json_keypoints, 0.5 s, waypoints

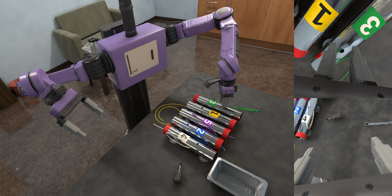R 411 -393 308, 58 40 -71, 57 -82 0, 94. L 513 201 94, 4 4 -100, -73 68 0, 26. Base. Camera 881 -415 737, -67 36 -65, 56 82 -13
{"right": {"points": [340.8, -441.6, 393.0, 378.0, -346.4, 308.1, 443.4, -439.8, 308.6]}, "left": {"points": [508.1, 196.9, 213.7, 495.8, 216.7, 93.8, 529.5, 185.4, 94.0]}, "base": [0.0, 0.0, 0.000]}

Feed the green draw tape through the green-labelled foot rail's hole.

{"right": {"points": [340.9, -441.4, 393.1, 378.1, -346.3, 308.2, 443.5, -439.7, 308.7]}, "left": {"points": [519.4, 251.4, 301.9, 494.2, 240.1, 182.9, 538.8, 228.8, 183.4]}}
